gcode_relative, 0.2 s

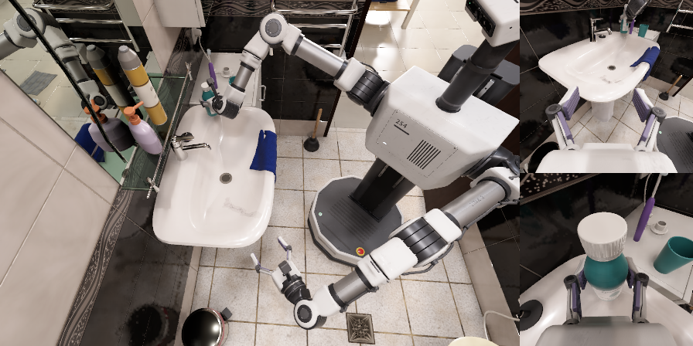R 434 -761 98, -10 -89 -44, -100 10 2, 56. L 684 -91 107, -17 -95 -26, -98 18 0, 86. Camera 824 57 904, -33 -39 -86, -75 66 -2

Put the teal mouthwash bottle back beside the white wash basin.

T1 G91 G1 X5.5 Y-20.6 Z-12.7 A0.0 B-0.3 C-2.6 S46.3
